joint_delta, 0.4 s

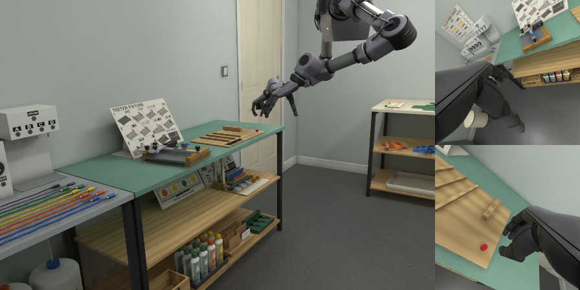R joints -11 25 86 0 -44 41, 406 -484 121, 1 0 -100, 87 -50 1, 24, tips 15 27 124, 22 67 125, 5 67 125, -11 40 66, -27 37 59. L joints -47 61 130 7 -43 56, 320 390 278, 0 0 -100, -100 0 0, 96, tips 15 12 123, 26 -105 124, 5 -106 125, -16 -106 122, -40 -102 103. Torso joints 783. Base. Camera 425 1842 541, 11 -96 -26, -99 -10 -4

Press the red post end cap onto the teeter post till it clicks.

R529466425471548491501t500500500i500501500m500500500r500500500l500500500 L500499500500500499500 B500500500
